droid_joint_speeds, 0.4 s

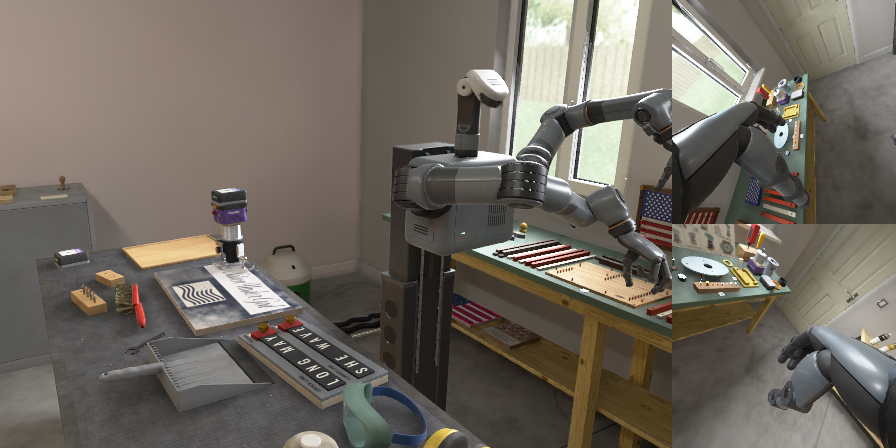R joints 103 17 -91 104 59 -73 103, 455 221 161, 0 0 -100, 96 27 0, 42, tips 17 17 123, 26 76 125, 6 76 124, -13 40 66. L joints 69 133 -52 116 -77 70 -144, 428 413 374, 0 0 -100, -90 -43 -1, 96, tips 17 13 122, 29 -106 123, 6 -107 125, -18 -107 121. Torso joints 720. Base. Camera 1133 -1142 674, -80 54 -27, 55 83 1

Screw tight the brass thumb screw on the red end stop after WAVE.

[0.00, 0.00, 0.00, 0.00, 0.00, 0.00, -0.01, 0.56, 0.000, 0.000, 0.000, 0.000, 0.000, 0.000, 0.000, 0.000, 0.000, 0.000, 0.000, 0.000, -0.01, -0.01, 0.00, -0.01, -0.01, 0.00, 0.00, 0.00, 0.000, 0.000, 0.000, 0.000, 0.000, 0.000, 0.000, 0.000, 0.000, 0.000, 0.000, 0.000, 0.000, 0.001, 0.000, -0.386]
